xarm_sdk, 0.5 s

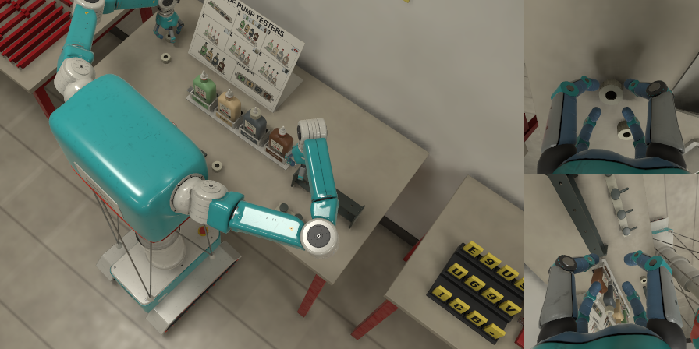R 356 -357 281, 1 1 -100, -49 87 0, 50, tips 0 -32 123, 32 0 123, 0 32 123, -32 0 123. L 522 454 34, -1 0 -100, 91 -41 -1, 51, tips 0 32 124, 31 0 123, 0 -32 123, -32 0 123. Base. Camera -310 -728 1796, 33 26 -91, 69 -72 4
right.set_servo_cartesian([356.1, -357.3, 281.1, 180.0, 0.7, -150.8])
right.set_gripper_position(339)
right.move_thumb(0.0, -31.8, 123.2)
right.move_index(31.8, 0.0, 123.2)
right.move_middle(0.0, 31.9, 123.1)
right.move_ring(-31.9, 0.0, 123.0)
left.set_servo_cartesian([521.6, 454.2, 34.1, -179.6, -0.1, 65.6])
left.set_gripper_position(343)
left.move_thumb(0.0, 32.3, 123.7)
left.move_index(31.4, 0.0, 123.1)
left.move_middle(0.0, -31.9, 122.9)
left.move_ring(-31.8, 0.0, 123.3)
base.move(0.0, 0.0, 0.0)

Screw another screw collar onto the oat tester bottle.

right.set_servo_cartesian([356.0, -357.4, 281.1, 180.0, 0.7, -150.8])
right.set_gripper_position(340)
right.move_thumb(0.0, -31.9, 123.0)
right.move_index(31.9, 0.0, 123.1)
right.move_middle(0.0, 32.3, 123.2)
right.move_ring(-32.8, 0.0, 122.9)
left.set_servo_cartesian([522.1, 454.3, 18.2, -179.6, -0.2, 65.6])
left.set_gripper_position(344)
left.move_thumb(0.0, 32.2, 123.7)
left.move_index(31.5, 0.0, 123.0)
left.move_middle(0.0, -32.0, 122.9)
left.move_ring(-32.3, 0.0, 123.3)
